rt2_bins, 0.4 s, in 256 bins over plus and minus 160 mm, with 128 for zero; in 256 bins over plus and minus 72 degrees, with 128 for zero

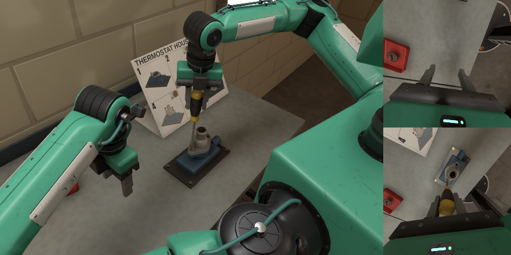R 466 62 270, 0 1 -100, -55 -83 -1, 33. L 377 338 221, 1 0 -100, -97 -25 -1, 60. Base. Camera -11 444 738, 58 -46 -67, -57 -82 6

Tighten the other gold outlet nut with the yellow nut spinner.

0 128 128 128 129 128 43 202 128 128 128 128 128 128 115 128 128 128
